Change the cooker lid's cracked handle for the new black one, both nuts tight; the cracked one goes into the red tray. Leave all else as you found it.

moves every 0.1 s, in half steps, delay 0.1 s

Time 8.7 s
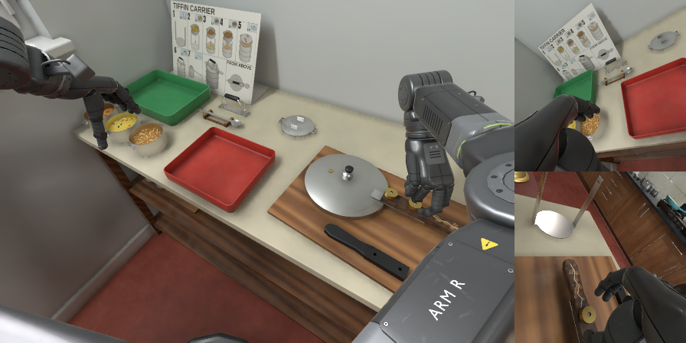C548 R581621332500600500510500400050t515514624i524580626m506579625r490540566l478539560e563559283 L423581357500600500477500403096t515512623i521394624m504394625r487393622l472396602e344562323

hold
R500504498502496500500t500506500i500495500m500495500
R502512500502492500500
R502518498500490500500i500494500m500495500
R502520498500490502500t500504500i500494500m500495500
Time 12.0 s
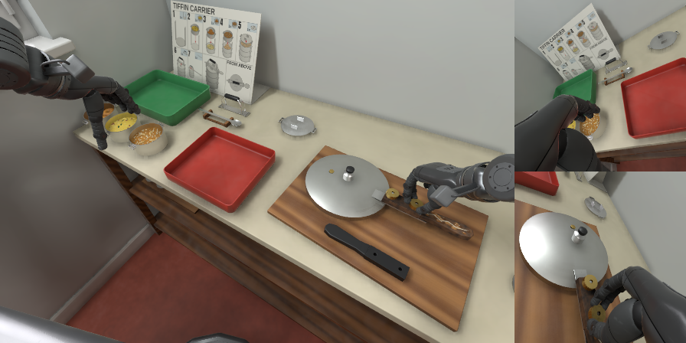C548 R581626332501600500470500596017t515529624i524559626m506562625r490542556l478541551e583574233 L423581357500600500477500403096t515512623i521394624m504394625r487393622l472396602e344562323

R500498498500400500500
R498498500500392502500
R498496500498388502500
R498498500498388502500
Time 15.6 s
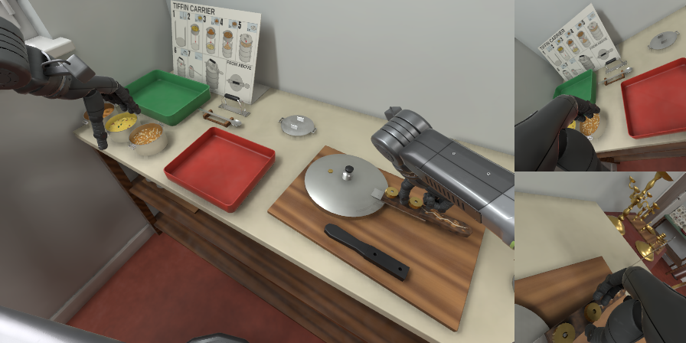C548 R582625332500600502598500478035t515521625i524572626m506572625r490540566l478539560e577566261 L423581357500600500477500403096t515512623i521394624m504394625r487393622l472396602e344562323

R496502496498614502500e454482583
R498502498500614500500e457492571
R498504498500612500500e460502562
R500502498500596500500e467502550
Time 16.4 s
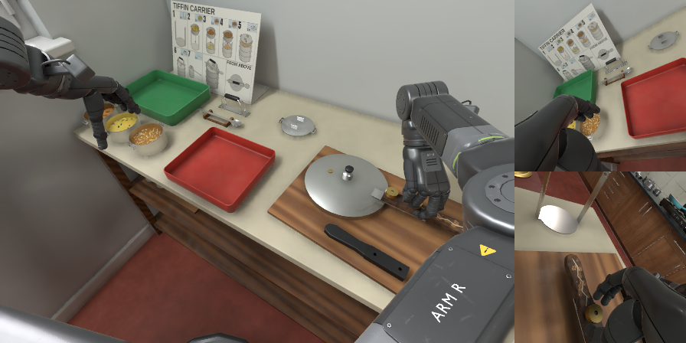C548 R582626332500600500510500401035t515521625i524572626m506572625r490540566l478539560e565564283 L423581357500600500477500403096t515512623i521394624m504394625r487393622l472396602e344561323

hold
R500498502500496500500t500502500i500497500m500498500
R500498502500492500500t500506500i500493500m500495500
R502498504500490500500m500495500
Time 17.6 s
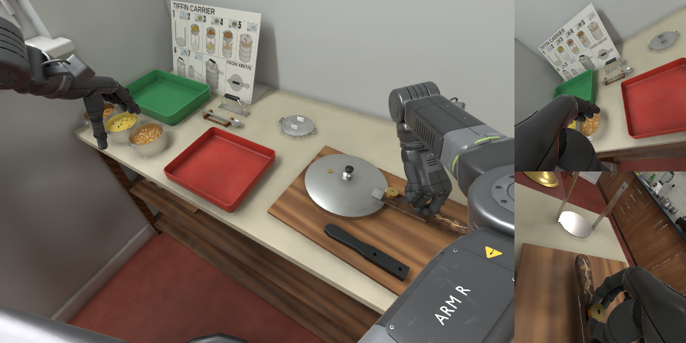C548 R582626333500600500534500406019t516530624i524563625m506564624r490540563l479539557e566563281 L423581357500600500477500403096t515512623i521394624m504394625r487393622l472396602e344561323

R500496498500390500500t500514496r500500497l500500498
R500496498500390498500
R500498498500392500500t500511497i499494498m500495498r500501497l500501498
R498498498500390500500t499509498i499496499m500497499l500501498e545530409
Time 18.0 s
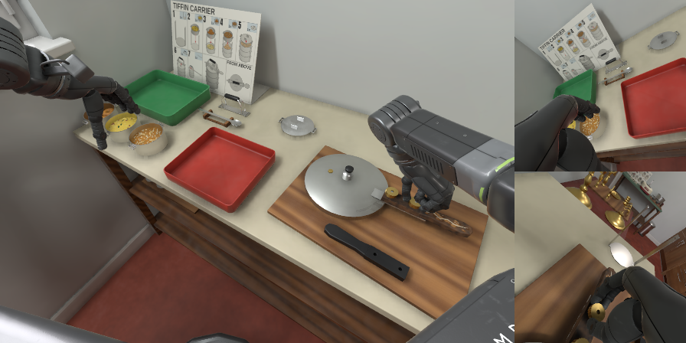C548 R582626333500600500589500455018t516530624i524562625m506564625r490540560l479540555e572559269 L423581357500600500477500403096t515512623i521394624m504394625r487393622l472396602e344562323

R500498498500390500500t499507498i499497499l500501498
R500498498502390500500t499506498m500498499r499501499l500501498
R500496498502392500500t499505498i499497499
R500498498502392500500t499505499r499502500
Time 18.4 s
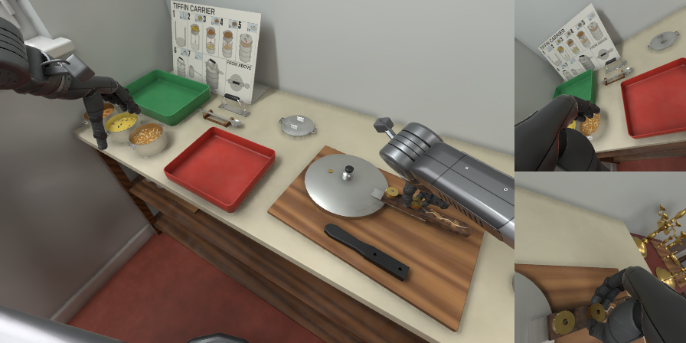C548 R582626333500600500595500530019t516529624i524563625m506564625r490541557l478541552e580565250 L423581357500600500477500403096t515512623i521394624m504394625r487393622l472396602e344562323

R500498498500392500500t500509498i499496499m500497499
R500496498502398500500t500514496i499493498m500495498r500501500
R500498498502406500500t500514496m500494498r500501499
R502496500502412502500e502510476
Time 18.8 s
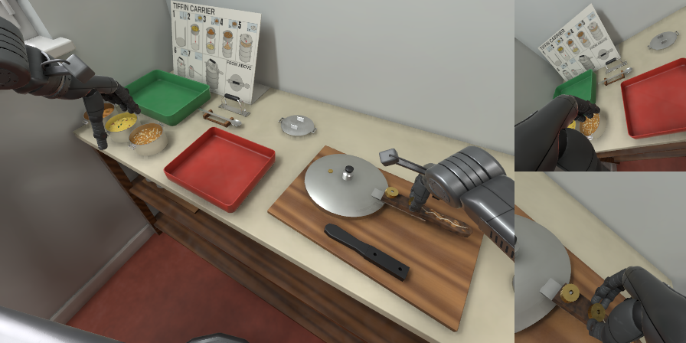C548 R582626333500600499549500587019t516529624i524563625m506564624r490543557l478541551e583573234 L423581357500600500477500403096t515512623i521394624m504394625r487393622l472396602e344562323

R502496500500416502500
R500496500500418502500t500512497
R500498500500416500500t500511497m500495498
R500498500500414502500i499494498r500500499
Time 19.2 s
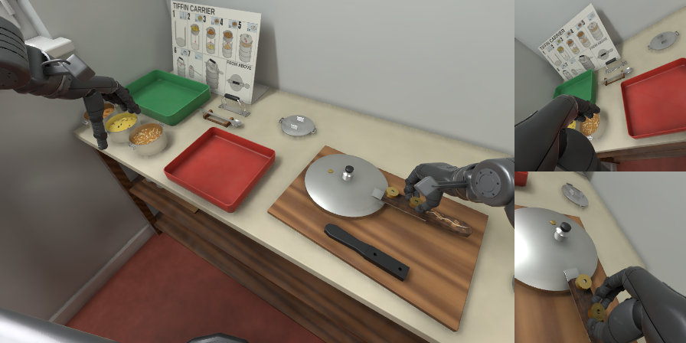C548 R582626333501600500491500600019t516530624i524563625m506564624r490543556l478541551e583574232 L424581357500600500477500403096t515512623i521394624m504394625r487393622l472396602e344561323

R500496500500410502500t499510498m500496499
R500498500500400502500
R498498500500392502500t499509498
R498498500498390502500t499508498i499495499
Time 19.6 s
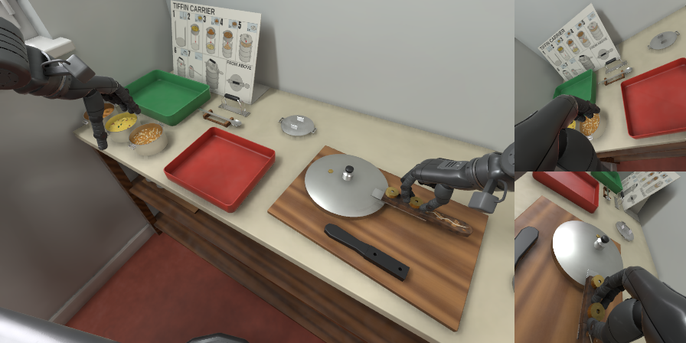C548 R582626333501600500434501575019t516530624i524563625m506564625r490543556l478541551e582573242 L423581357500600500477500403096t515512623i521394624m504394625r487393622l472396602e344561323

R496498500498390502500t498507498m500497499
R496498500498390500500t498505498i499496499
R496498498498406500500t498504499m500498499r500500501
R496496498498446502500l500500501
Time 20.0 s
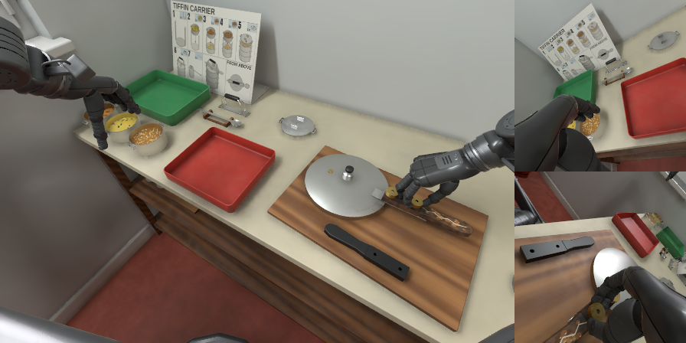C548 R583626333501600501400501508019t516529624i524563626m506564625r490543556l478541551e577574265 L424581357500600500477500403096t515512623i521394624m504394625r487393622l472396602e344561323

R496496498498480502500t499507498i499495499m500497499
Rt499510498m500496499
Rr500500499l501500500
Rt499509498m500497499l500500499
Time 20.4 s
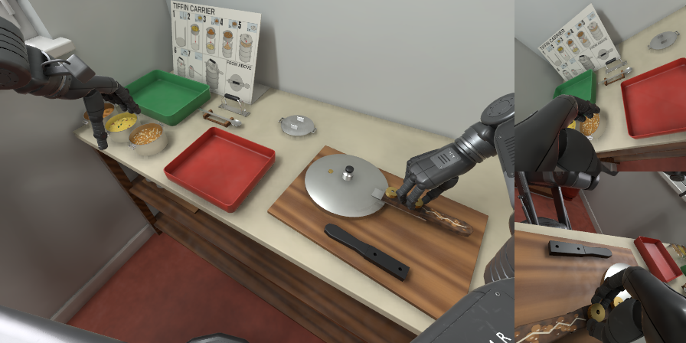C548 R582626333500600501401500484019t516529624i524563625m506564625r490543557l478541552e573574273 L424581357500600500477500403096t515512623i521394624m504394625r487393622l472396602e344561323

R496498498498502500500t500503499i500498499m500499499l500500499
R496498498500506500500t500499500i500501500m500501500r500500501l500500501
R496498498500510500500t500499500r500500501l500500501
R498496498500514500500t500499500i500502500m500502500
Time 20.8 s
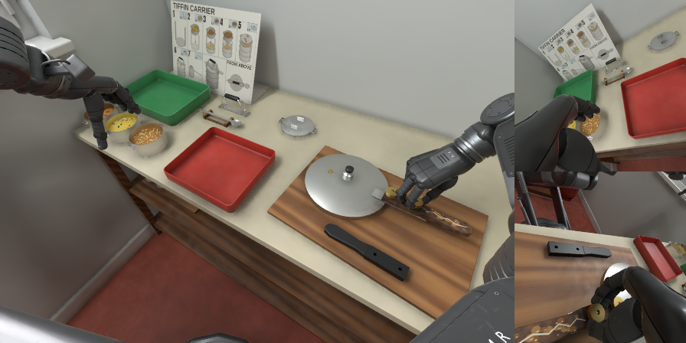C548 R582626333500600500401500485021t516527624i524563625m506564624r490543556l478541551e573575272 L423581357500600500477500403096t515512623i521394624m504394625r487393622l472396602e344561323

R498494500500542500500t500498500i500503500m500503500e520494462
R498492500500580500500t500496500i500506500m500505500
R500490496500604500500t500494500i500507500m500506501r500500502l501499503
R499488494502612500500t499497500r500497504e536498378
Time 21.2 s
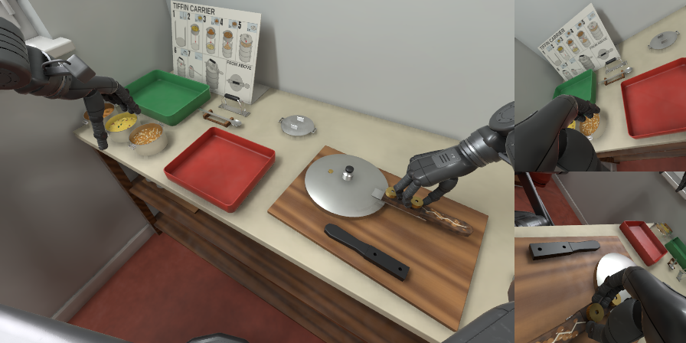C548 R582626334500600500401500515027t516525625i524567625m506567625r490543557l478541552e577574264 L423581358500600500478500403096t515512623i521394624m504394625r487393622l472396602e344562323

R498490496502612500500r500499504l501498505e524496383
R496494498502610502500e516500398
R496496500502602502500r500500502l501499504
R498496500502594500500r500500502l500500502
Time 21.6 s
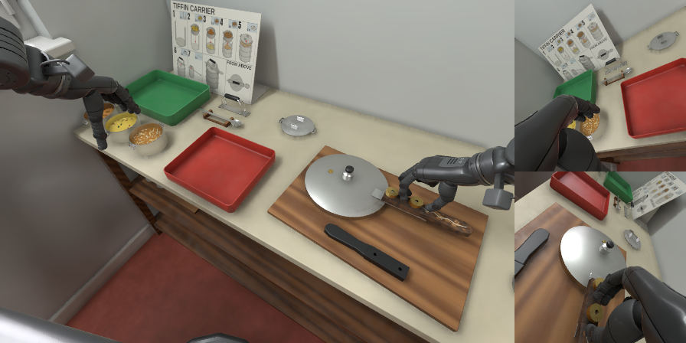C548 R582625333500600499439501579035t515522625i524572625m506571625r490541562l478539557e583573241 L424581357500600500477500403096t515512623i521394624m504394625r487393622l472396602e344562323

R498496500502588500500r500500502l500500502
R498496498502586500500r500500502
R496496498502586500500
R496496500502588500500
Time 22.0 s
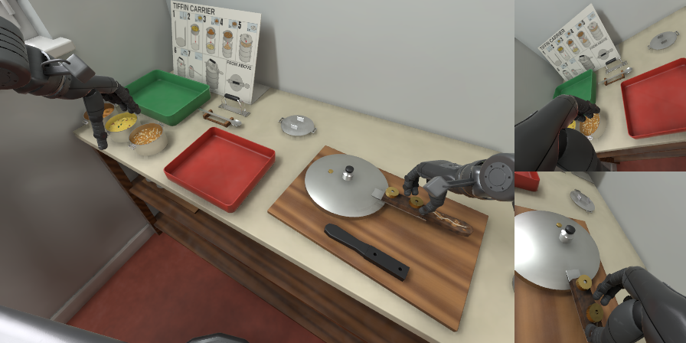C548 R582625333500600499498501600035t515522625i524572625m506571625r490541564l478539559e583575231 L424581357500600500477500403096t515512623i521394624m504394625r487393622l472396602e345562323

R498496500500592500500r500499501
R500496500500596500500e500478542
R498496500500602500500
R498496500500610498500r500500501
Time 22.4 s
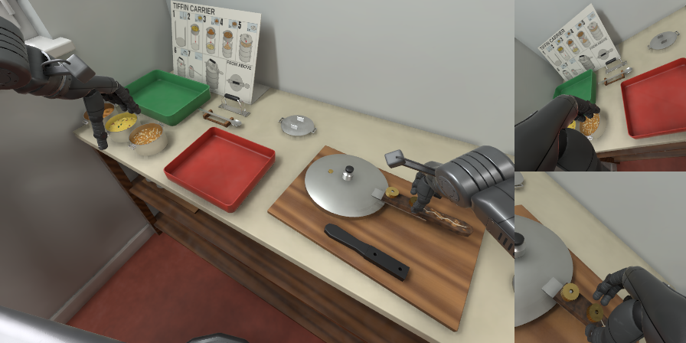C548 R582625333499600500557500582035t515522625i524572625m506571625r490540565l478539559e583574234 L424581357500600500477500403096t515512623i521394624m504394625r487393622l472396602e345562323

R498500498498612498500e484468600
R500498500498614500500
R500496498498614500500
R498498496498612500500e466482598
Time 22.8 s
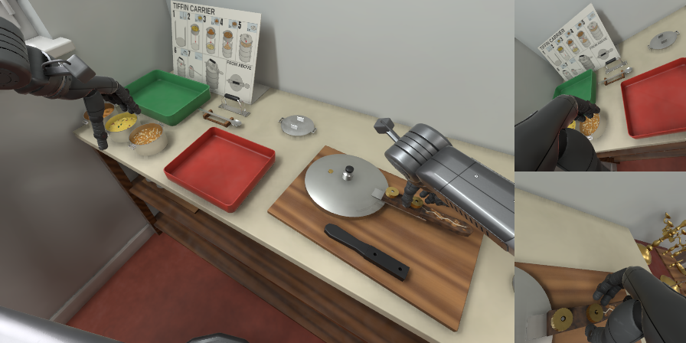C548 R582625333500600501598500519035t515522625i524572625m506571625r490540566l478539560e580568252 L423581357500600500477500403096t515512623i521394624m504394625r487393622l472396602e344562323

R498498496498612500500
R498498498498614500500e457486589
R498502498498614500500e454488583
R498502498498612500500e455494573
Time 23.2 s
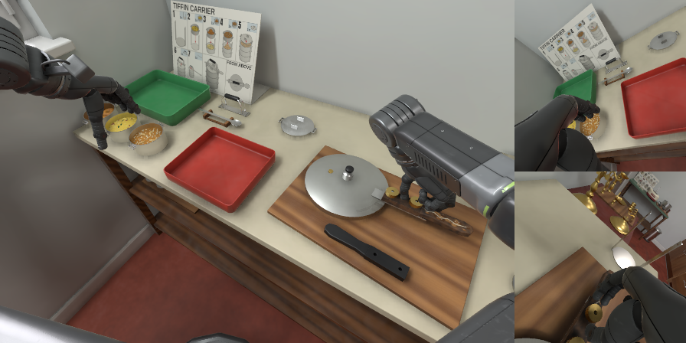C548 R582625333500600501583501444035t515522625i524572625m506571625r490540566l478539560e573565270 L423581357500600500477500403096t515512623i521394624m504394625r487393622l472396602e344562323

R498504498500612500500e458502562
R498504498500602500500e461504556
R500500498500562500500
R500496498500524500500
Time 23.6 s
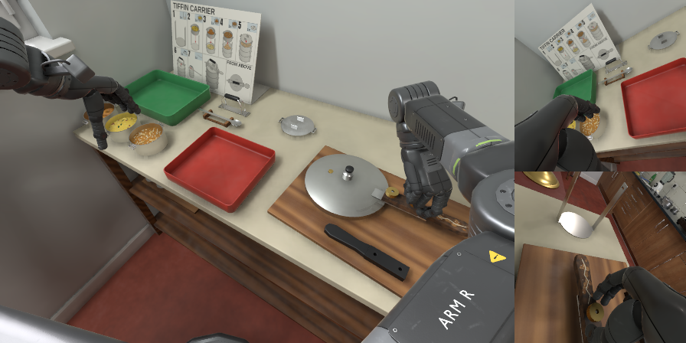C548 R582626333500600500521500402035t515522625i524572625m506571625r490540566l478539560e565565283 L423581357500600500477500403096t515512623i521394624m504394625r487393622l472396602e344562323

hold
hold
hold
hold
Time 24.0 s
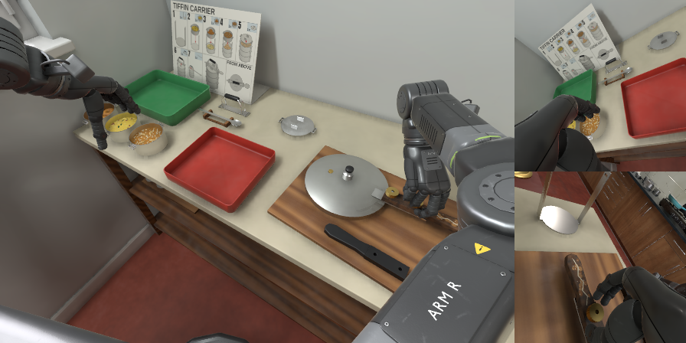C548 R582626333500600500510500401035t515522625i524572625m506571625r490540566l478539560e564565284 L423581357500600500477500403096t515512623i521394624m504394625r487393622l472396602e344561323

hold
R500500498
hold
hold
hold
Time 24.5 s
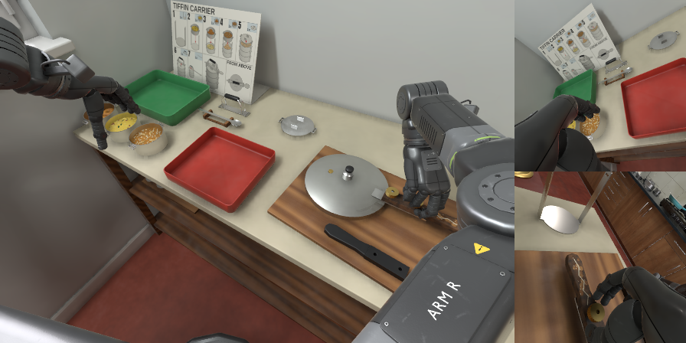C548 R582626333500600500510500401035t515522625i524572625m506571625r490540566l478539560e564565284 L423581357500600500477500403096t515512623i521394624m504394625r487393622l472396602e344562323

R500496498500496500500t500504500i500497500m500496500
R500496498500492500500t500506500i500495500m500495500
R500496500500490500500i500495500m500495500
R500496500500490500500t500505500i500495500m500496500
R500496498500490500500t500504499i500498499m500498499r500500499
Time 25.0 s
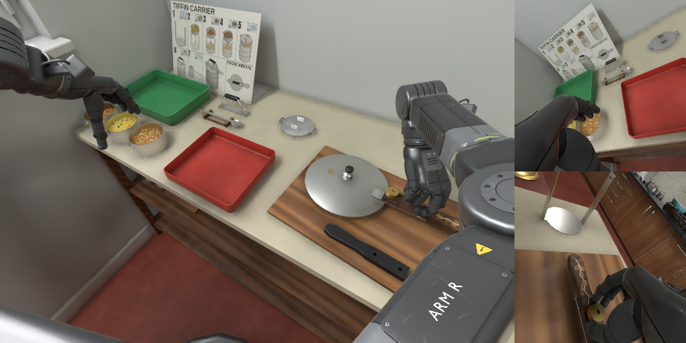C548 R583626333500600500515500401025t515527625i524567625m506567625r490540566l478539560e564565284 L423581357500600500477500403096t515512623i521394624m504394625r487393622l472396602e344562323

R500496498500490500500t501510497i499495499m500495498r500500498l501500498
R500498498500490500500t502517495i499493498m500492497r500500497
R498498498500484500500t501514496i499494499m500493498r500500497l501501497
R498496496502452500500r500500497e512482481
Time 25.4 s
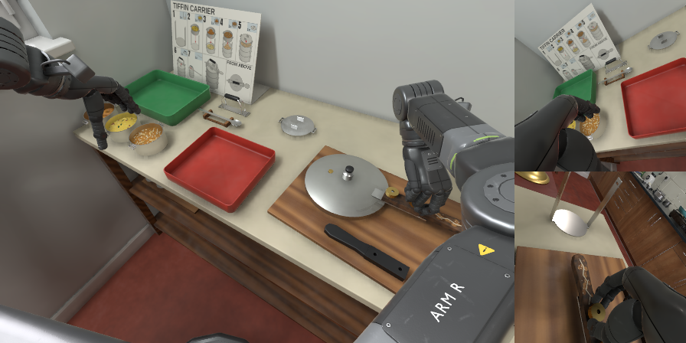C548 R583626334500600500522500402019t515530624i524564625m506564625r490540564l479539558e564564283 L423581357500600500477500403096t515512623i521394624m504394625r487393622l472396602e344562323

R500496496502416500500r500500497l501500498
R500496496500394500500t500511497i499496499r500500497l500500498e529470449
R500496498500390500500t500512497r500500497l500500498
R500498498500390500500
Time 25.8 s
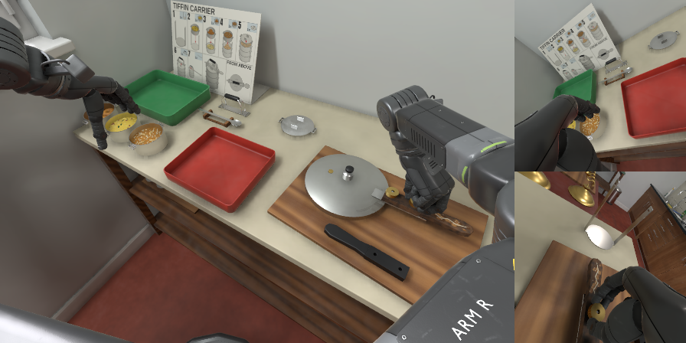C548 R582626333500600500566500425018t516530624i523563625m506563625r490540561l479540555e568560276 L423581357500600500477500403096t515512623i521394624m504394625r487393622l472396602e344562323

R498498498500392500500t499512497m500495498r500501497l500501498
R498498498500390500500t499510497i500497499m500497499l500501498e543526411
R500498498502390500500t498508498i500498499l500501498
R500498498502390500500t498507498r500501498l500501498
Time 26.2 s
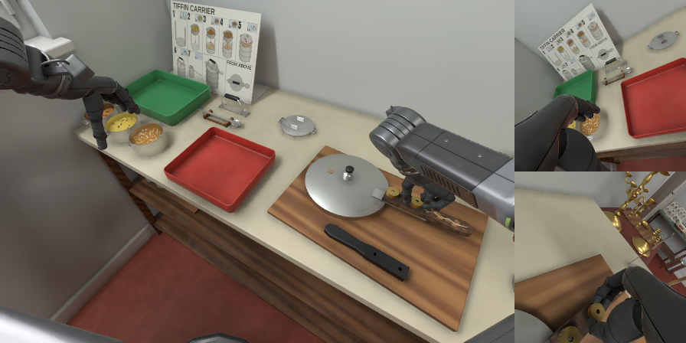C548 R582626333500600499600500492019t516530624i523564625m506564625r490541558l479541553e576560260 L423581357500600500477500403096t515512623i521394624m504394625r487393622l472396602e344562323

R500496498502392500500
R500496498502390500500r499501499
R500496498502392500500t499509497i500497499r499502499
R500496498502398500500t499510497i499496499m500495498
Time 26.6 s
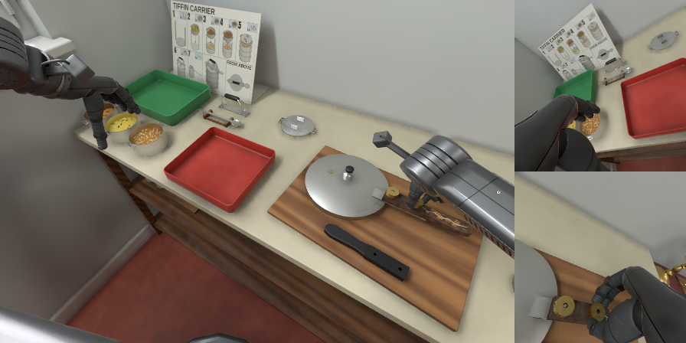C548 R582626333500600500577500563019t516530624i524564625m506564625r490542556l478542551e582569240 L423581357500600500477500403096t515512623i521394624m504394625r487393622l472396602e344562323

R500496500502406500500i499495499
R500496500502412502500t499512497i499494499m499493498
R500496500502416502500t499513497
R500496500500418500500
